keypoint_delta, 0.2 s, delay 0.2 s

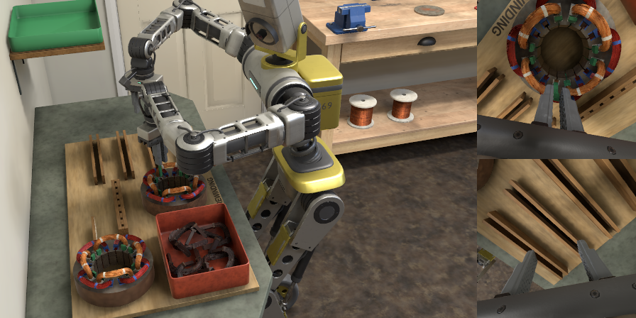R -299 855 1609, 0 100 0, -95 0 32, 60. L -231 890 1378, 0 100 0, -66 0 -76, 11. Base. Camera 1028, -1 54 84, 100 1 0

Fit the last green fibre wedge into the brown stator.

L499515500507499507493499491 B500500500
